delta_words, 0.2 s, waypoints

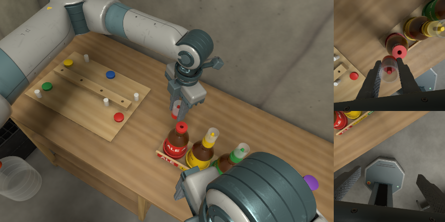R 100 461 41, 0 100 0, 37 0 -93, 128. L 94 600 393, -1 100 0, 51 0 -86, 34. Base. Camera 848, 9 83 55, 99 -10 0

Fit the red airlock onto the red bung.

R right 0 tipaway 0 L right 21 down 2 near 18 tipaway 0 close 10 B500500500
